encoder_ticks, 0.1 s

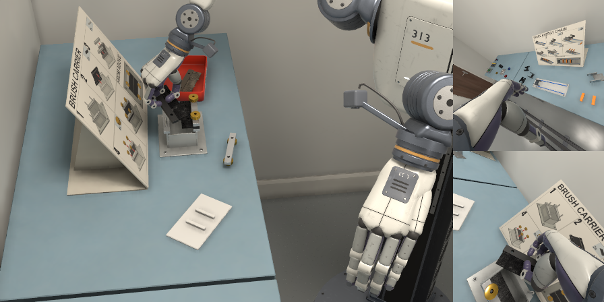R joints 41 127 -98 118 -22 -6 127, 219 -603 994, 1 0 -100, 92 -40 1, 4, tips 18 33 106, 18 59 109, 6 45 63, -10 42 56, -22 42 51. L joints 94 23 -66 87 59 -97 56, 629 68 1285, 0 0 -100, -100 0 0, 96, tips 15 12 123, 21 -106 124, 4 -106 125, -13 -107 122, -28 -104 102. Torso joints 809. Camera 1237 217 1998, -63 -40 -66, -52 85 -1
2516,3494,927,3394,1793,1982,3490,4,18,33,106,18,59,109,6,45,63,-10,42,56,-22,42,51,3122,2305,1292,3039,2724,944,2689,96,15,12,123,21,-106,124,4,-106,125,-13,-107,122,-28,-104,102,809

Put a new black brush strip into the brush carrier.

2408,3485,944,3419,1920,1830,3591,0,18,38,103,19,52,105,6,45,62,-10,42,57,-21,42,51,3124,2303,1293,3036,2725,942,2688,96,15,12,123,21,-106,124,4,-106,125,-13,-107,122,-28,-104,102,807
